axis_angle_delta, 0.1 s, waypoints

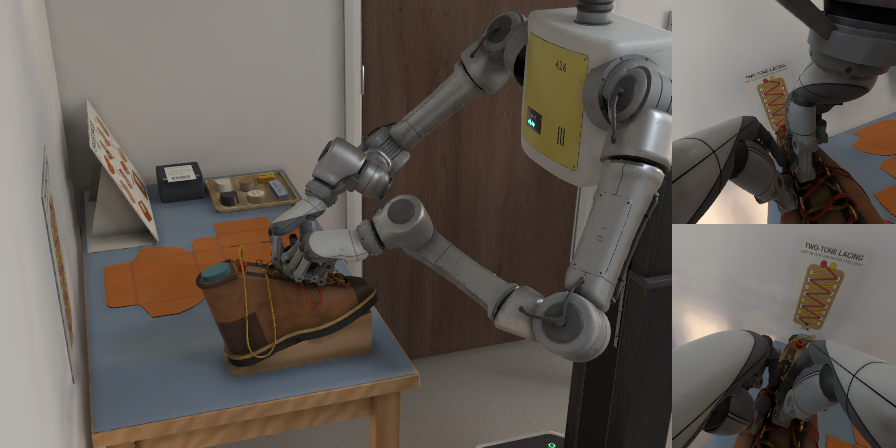R 634 11 184, 4 36 -93, 100 0 4, 0, tips 18 44 123, 20 57 124, 7 47 68, -11 46 60. L 632 32 184, 42 -31 -85, -90 -6 -42, 5, tips 17 -35 122, 18 -65 124, 7 -47 79, -11 -43 71. Base. Camera 941 1406 935, -24 -88 -41, -96 27 -2

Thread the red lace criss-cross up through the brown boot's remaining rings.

right position: 0.0 -0.7 0.0; rotation: -0.97 0.23 -0.10 2.6; thumb: 0.1 1.1 -0.5; index: 0.1 -1.0 -0.5; middle: 0.0 0.1 -0.1; ring: 0.0 0.0 0.0
left position: -0.5 0.4 1.1; rotation: 0.01 -0.28 -0.96 0.5; gripper: 0.5; thumb: 0.0 0.1 0.0; index: 0.0 0.0 0.0; middle: 0.0 0.0 0.1; ring: 0.0 0.0 -0.1
base: 0.0 0.0 0.0
